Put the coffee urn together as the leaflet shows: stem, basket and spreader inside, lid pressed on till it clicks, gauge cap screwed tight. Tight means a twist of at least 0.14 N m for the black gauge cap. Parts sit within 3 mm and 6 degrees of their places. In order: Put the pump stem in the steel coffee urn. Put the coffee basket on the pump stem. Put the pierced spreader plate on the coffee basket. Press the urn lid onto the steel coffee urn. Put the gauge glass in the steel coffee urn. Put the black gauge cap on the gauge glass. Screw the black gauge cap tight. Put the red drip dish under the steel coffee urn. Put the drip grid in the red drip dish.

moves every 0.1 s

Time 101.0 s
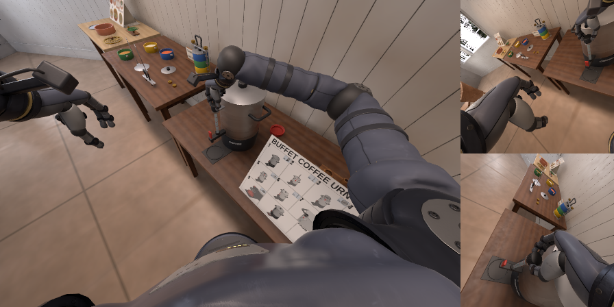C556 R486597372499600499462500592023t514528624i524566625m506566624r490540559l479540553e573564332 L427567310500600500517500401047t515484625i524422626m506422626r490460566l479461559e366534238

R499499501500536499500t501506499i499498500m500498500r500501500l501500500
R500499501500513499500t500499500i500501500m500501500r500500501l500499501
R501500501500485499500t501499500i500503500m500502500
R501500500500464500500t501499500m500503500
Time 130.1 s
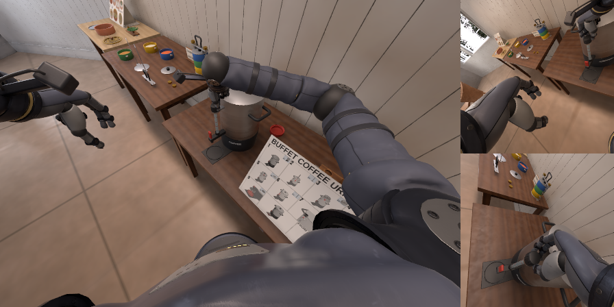C556 R487599372500600500494500600016t507533623i525565625m506561623r489543556l478542551e567565333 L427568310500600500517500401047t515484625i524422626m506422626r490460566l479461559e366534238

R496499499t506506499i499496499m500499500
R495499499t500499500i500501500m500501500
R495499499t500498500i500502500m500502500
Rt501497500i500503500m500503500
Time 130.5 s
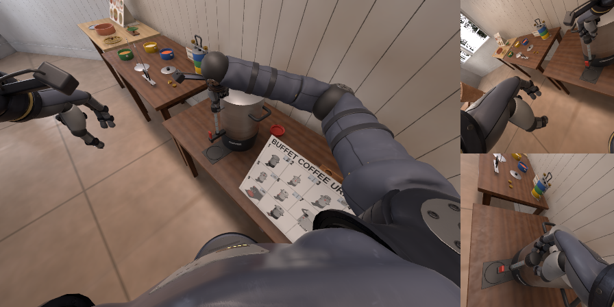C556 R486599372500600500494500600020t504530623i525567625m506562624r489543556l478542551e566565333 L427568310500600500517500401047t515484625i524422626m506422626r490460566l479461559e366534237

Rt502497500i500504500m500504500
Rt506492501i499505500m500508501r500498503l501498502
Rt509492501i499503500m500509501r500499503l500499503
Rt510493501r500498507l501498506
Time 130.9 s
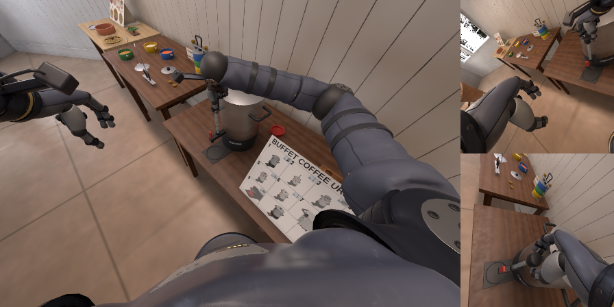C556 R486598372500600500494500600035t512522624i524572626m506572625r490542559l478540554e566565333 L427568310500600500517500401047t515484625i524422626m506422626r490460566l479461559e366534238

Rt505498501m500502501l500500504
Rt501501501r500500504l500500502
Rt500502500r500500502l500500502
Rr500500502
hold
R500499500l501500501
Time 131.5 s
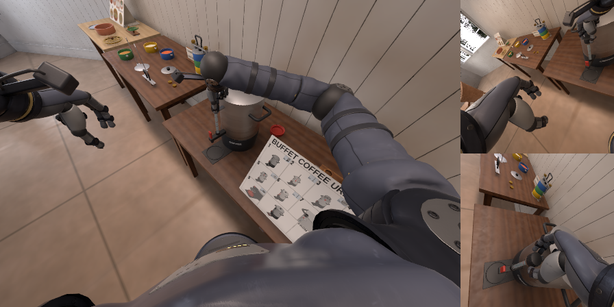C556 R486598372500600500494500600035t515522624i524572626m506572625r490541565l478540558e566565333 L427568310500600500517500401047t515484625i524422626m506422626r490460566l479461559e366534238

R500492500
R500482500
R500472500r500499501l500499501
R500465499
